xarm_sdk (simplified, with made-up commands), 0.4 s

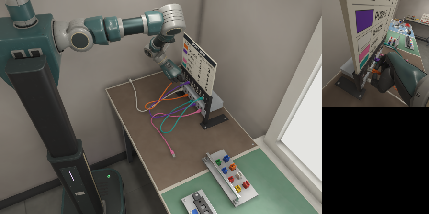R 204 -600 981, 13 -43 -89, -92 -38 5, 3, tips 17 34 106, 18 58 108, 7 45 63, -11 43 55, -22 42 51. Base. Camera -835 -306 1908, 67 -12 -73, -18 -98 0
arm.set_servo_cartesian([204.1, -599.9, 981.4, 176.5, -26.6, -66.1])
arm.set_gripper_position(23)
arm.move_thumb(17.0, 33.9, 106.4)
arm.move_index(18.5, 57.6, 107.8)
arm.move_middle(6.5, 45.3, 62.6)
arm.move_ring(-10.7, 43.3, 55.4)
arm.move_little(-22.4, 42.0, 50.9)
base.move(0.0, 0.0, 0.0)

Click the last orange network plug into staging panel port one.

arm.set_servo_cartesian([207.8, -605.2, 979.0, 176.5, -28.3, -67.6])
arm.set_gripper_position(1)
arm.move_thumb(18.8, 44.3, 101.5)
arm.move_index(20.3, 48.4, 101.9)
arm.move_middle(6.5, 45.4, 62.3)
arm.move_ring(-10.1, 43.3, 55.5)
arm.move_little(-21.9, 42.0, 51.2)
base.move(0.0, 0.1, 0.0)
